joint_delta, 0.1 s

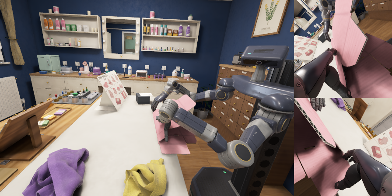R joints 50 69 -58 90 67 -81 -3, 558 -224 816, 3 0 -100, 86 51 2, 86, tips 11 -4 123, 21 96 125, 7 96 125, -12 96 122, -27 96 106. L joints 29 76 -54 61 98 -94 -61, 554 123 830, 0 -10 -100, 2 100 -10, 96, tips 15 37 106, 15 -136 102, 3 -131 108, -13 -131 104, -31 -124 85. Torso joints 361. Base. Camera 667 797 1251, 0 -95 -32, -100 -1 5

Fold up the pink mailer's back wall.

R501483484490489505497485t507508501i500500500m497503503r500499500l500501500 L516491480528478486500500t501500500i507508507m501500500r500500500l500500499 T498
